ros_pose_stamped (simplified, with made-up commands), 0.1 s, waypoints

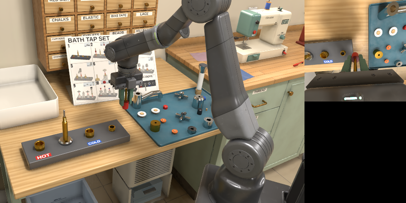R 515 -204 140, -1 -1 -100, -66 -75 1, 22. Camera 158 769 760, 22 -83 -51, -95 -30 9
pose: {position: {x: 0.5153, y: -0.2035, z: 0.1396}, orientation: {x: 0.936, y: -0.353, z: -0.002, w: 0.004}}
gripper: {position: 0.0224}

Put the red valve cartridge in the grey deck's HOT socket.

pose: {position: {x: 0.5490, y: -0.1652, z: 0.1571}, orientation: {x: 0.936, y: -0.353, z: -0.001, w: 0.001}}
gripper: {position: 0.0000}
